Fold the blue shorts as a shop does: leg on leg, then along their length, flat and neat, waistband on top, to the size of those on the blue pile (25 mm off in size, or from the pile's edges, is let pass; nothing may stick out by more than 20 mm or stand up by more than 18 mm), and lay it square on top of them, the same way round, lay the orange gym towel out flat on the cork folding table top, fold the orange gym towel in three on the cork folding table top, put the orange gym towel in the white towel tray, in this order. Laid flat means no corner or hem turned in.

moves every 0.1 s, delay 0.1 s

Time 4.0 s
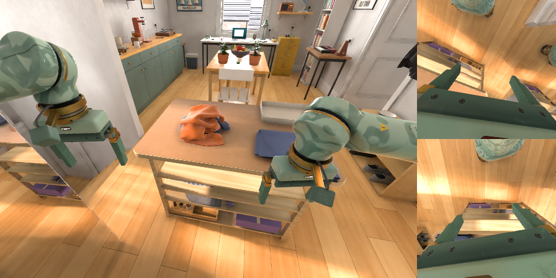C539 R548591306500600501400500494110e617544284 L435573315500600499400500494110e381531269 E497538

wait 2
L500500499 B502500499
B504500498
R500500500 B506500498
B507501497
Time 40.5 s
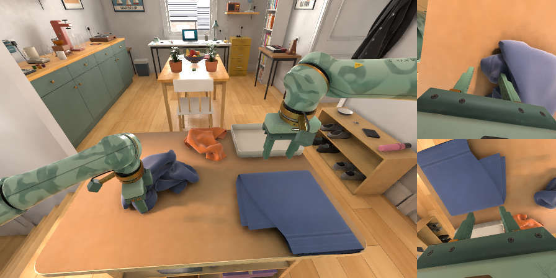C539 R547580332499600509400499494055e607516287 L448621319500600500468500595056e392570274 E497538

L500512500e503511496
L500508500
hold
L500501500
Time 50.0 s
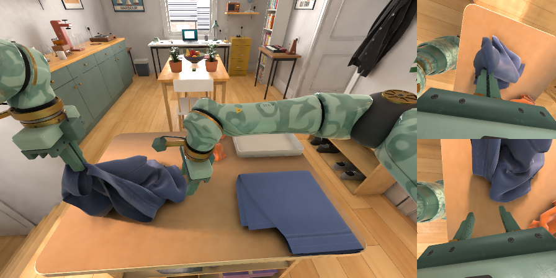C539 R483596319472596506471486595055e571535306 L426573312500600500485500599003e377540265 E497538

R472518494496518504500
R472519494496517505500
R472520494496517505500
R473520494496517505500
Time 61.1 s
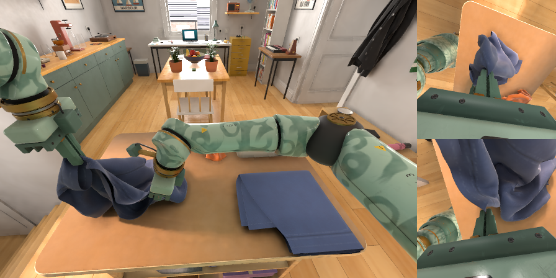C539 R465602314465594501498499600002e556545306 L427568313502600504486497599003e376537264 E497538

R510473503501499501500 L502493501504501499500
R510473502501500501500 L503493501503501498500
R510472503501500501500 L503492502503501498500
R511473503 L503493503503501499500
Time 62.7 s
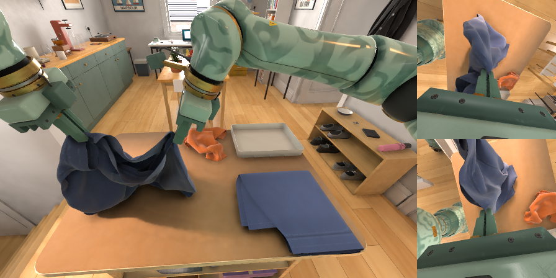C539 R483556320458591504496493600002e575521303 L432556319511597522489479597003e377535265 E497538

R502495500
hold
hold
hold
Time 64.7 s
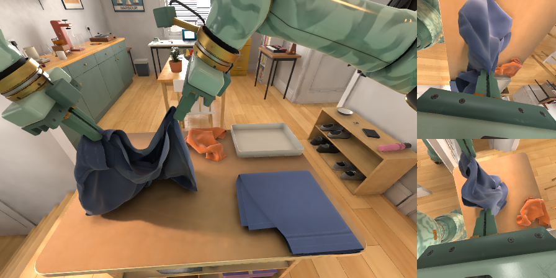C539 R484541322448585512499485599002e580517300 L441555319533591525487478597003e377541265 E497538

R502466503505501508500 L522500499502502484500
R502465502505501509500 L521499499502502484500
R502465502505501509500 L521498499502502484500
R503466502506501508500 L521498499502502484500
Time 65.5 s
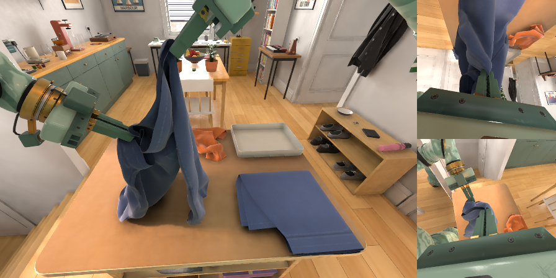C539 R486511324430567526507470595002e586511296 L460555320571565527482479596003e376555262 E497538

R503472502505501508500 L516498499502501487500
R502479501504500506500 L512498500501501491500
R501486500502500503500 L507499500500501494500
R500492500501500502500 L503500499
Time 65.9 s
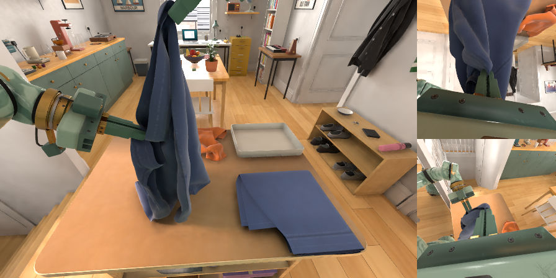C539 R487501325424558530511466593002e587509295 L466554320581552527480480596003e378563261 E497538

hold
hold
hold
hold
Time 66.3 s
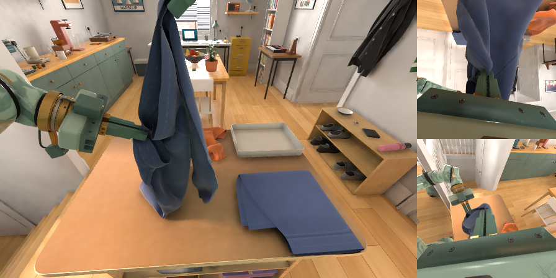C539 R487499325424557530511465593002e587509295 L467554320582550527480481596003e378564261 E497538

hold
hold
L501500499
hold
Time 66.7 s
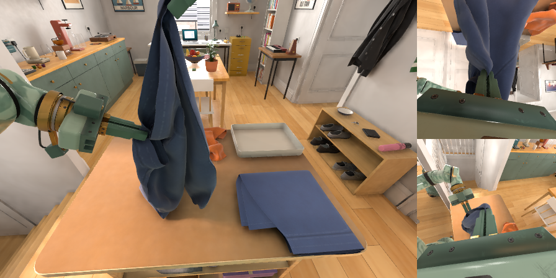C539 R487500325424557530511466593002e587509295 L467554320582550527480481596003e378564261 E497538

hold
hold
L500500499500500500530
hold
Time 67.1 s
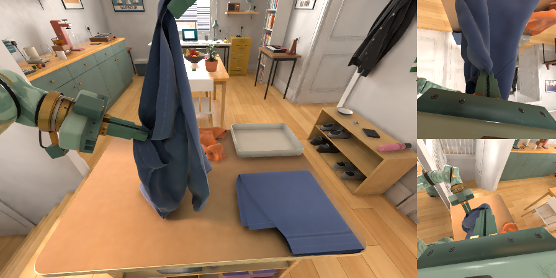C539 R487500325424557530511466593002e587509295 L467554320582550527480481596003e378564261 E497538

L500499499
hold
L500499499501500500533
hold
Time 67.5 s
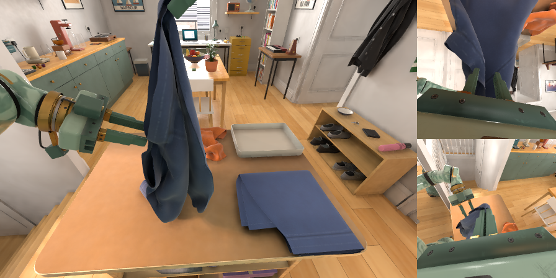C539 R487500325424557530511466593002e587509295 L467554319582550527480481596047e378564261 E497538

hold
hold
hold
hold
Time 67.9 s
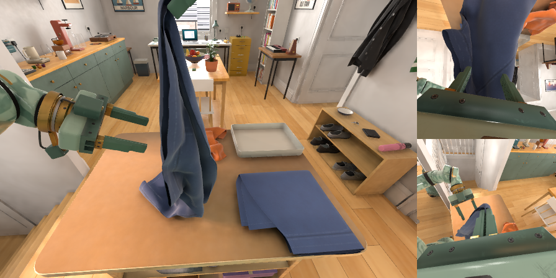C539 R487500325424557530511466593002e587509295 L467554319582550527480480596066e378564261 E497538

L494502499500500498500
L486504498500500497506
L476507496499501495500
L469509496499502494503
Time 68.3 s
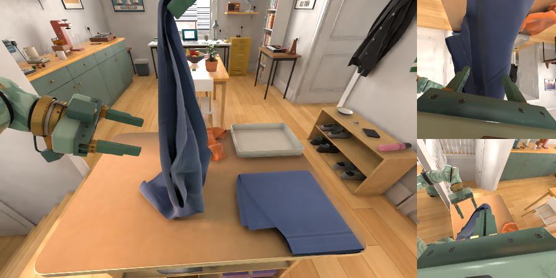C539 R487500325424557530511466593002e587509295 L462555319584547527480481596072e376565258 E497538

L467510496500501493500
L470510496500501494500
L477507497500501495500
L485504498500501497500
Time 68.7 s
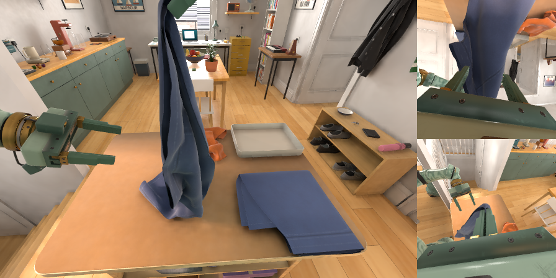C539 R487500325424557530511466593002e587509295 L449560317588539525480483597076e371567245 E497538

L493502499
hold
hold
hold
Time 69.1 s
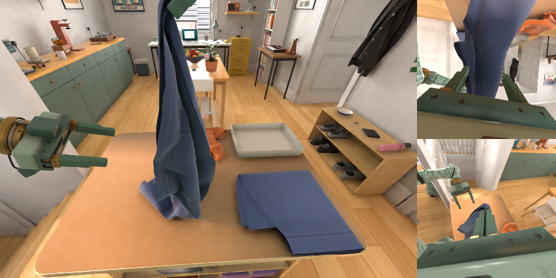C539 R487500325424557530511466593002e587509295 L446560317589538525480484597076e370567242 E497538

hold
hold
hold
hold
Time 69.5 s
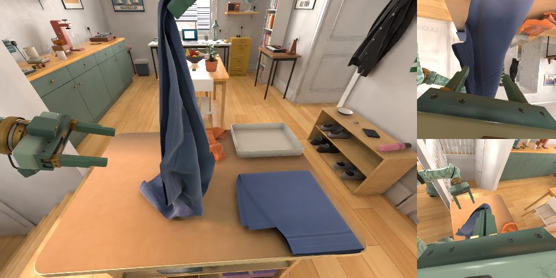C539 R487500325424557530511466593002e587509295 L446560317589538525480484597076e370567242 E497538

hold
hold
hold
hold
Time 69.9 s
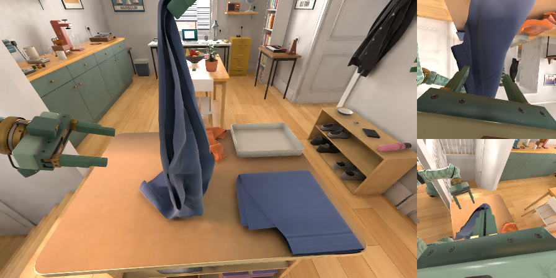C539 R487500325424557530511466593002e587509295 L446560317589538525480484597076e370567242 E497538

hold
hold
hold
hold
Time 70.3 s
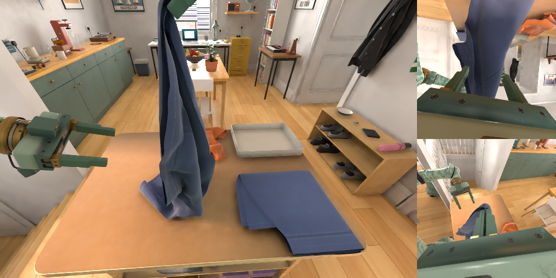C539 R487500325424557530511466593002e587509295 L446560317589538525480484597076e370567242 E497538

hold
hold
hold
hold
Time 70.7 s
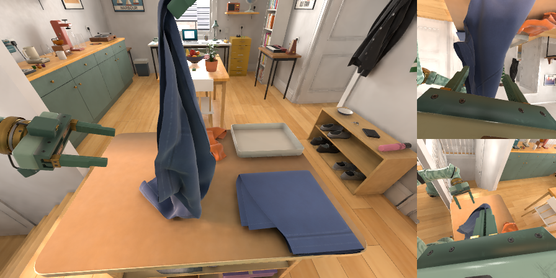C539 R487500325424557530511466593002e587509295 L446560317589538525480484597076e370567242 E497538

hold
hold
hold
hold
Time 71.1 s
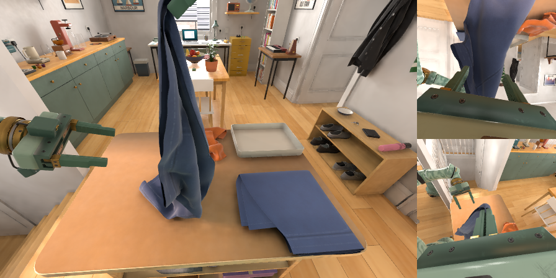C539 R487500325424557530511466593002e587509295 L446560317589538525480484597076e370567242 E497538

hold
hold
hold
hold
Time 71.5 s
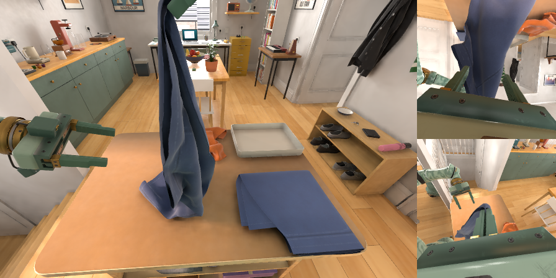C539 R487500325424557530511466593002e587509295 L446560317589538525480484597076e370567242 E497538

hold
hold
hold
hold
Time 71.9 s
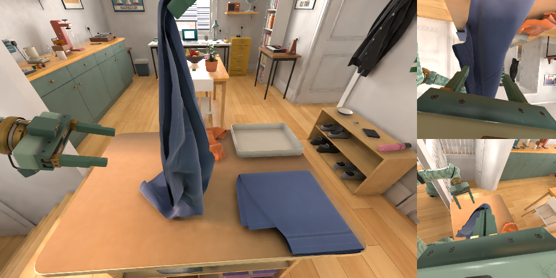C539 R487500325424557530511466593002e587509295 L446560317589538525480484597076e370567242 E497538

hold
hold
hold
hold
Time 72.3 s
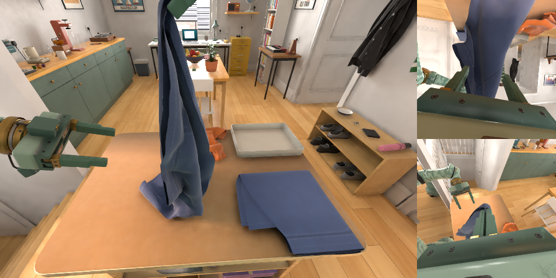C539 R487500325424557530511466593002e587509295 L446560317589538525480484597076e370567242 E497538

hold
hold
hold
hold
